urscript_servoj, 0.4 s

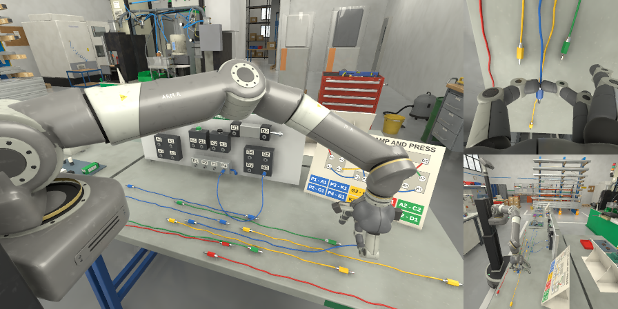R joints 43 81 -47 58 -102 -71 111, 375 -641 845, 4 -1 -100, 100 -1 4, 1, tips 0 -14 158, 30 100 174, 0 10 160, -30 100 175. Torso joints 872. Base. Camera -166 -378 1392, 87 19 -45, 21 -98 -2
servoj([0.7530, 1.4087, -0.8198, 1.0170, -1.7784, -1.2368, 1.9288])
rq_move(253)
set_thumb([0.000, -0.014, 0.158])
set_index([0.030, 0.100, 0.174])
set_middle([0.000, 0.010, 0.160])
set_ring([-0.030, 0.100, 0.175])
set_torso([0.872])
set_base([0.000, 0.000, 0.0000])

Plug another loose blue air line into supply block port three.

servoj([0.5234, 1.2840, -0.8076, 1.3336, -1.7981, -1.1234, 1.4162])
rq_move(255)
set_thumb([0.000, 0.000, 0.149])
set_index([0.030, 0.095, 0.176])
set_middle([0.000, -0.011, 0.145])
set_ring([-0.030, 0.097, 0.175])
